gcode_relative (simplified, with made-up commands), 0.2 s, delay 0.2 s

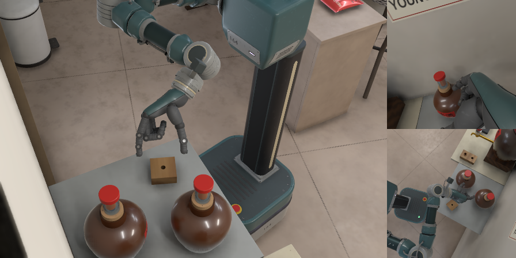R 547 208 260, 42 63 -65, 83 -56 -1, 57, tips 15 -3 124, 15 96 125, 7 43 74, -10 40 66, -22 39 59. Base. Camera 918 738 1059, -44 -50 -75, -77 64 3

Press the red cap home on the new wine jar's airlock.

M2
